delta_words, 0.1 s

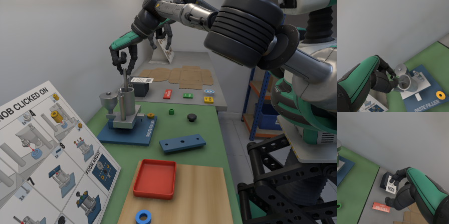R -30 152 927, 0 100 0, -96 0 27, 42, tips 15 18 124, 24 75 125, 6 76 125, -10 40 66, -22 39 59. L -142 191 667, -4 100 1, 99 4 -10, 0, tips 15 -35 124, 16 -57 125, 7 -44 66, -10 -40 58, -21 -40 53. Base. Camera 422, 1 46 89, 100 -2 0

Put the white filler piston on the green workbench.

R right 0 tipaway 0 close 1t500500500i500500500m500500500r500501500l500501499 L right 1 up 24 away 1 tipaway 0 close 1t501489496i502511496m500500497r500499498l500499498 B500500500
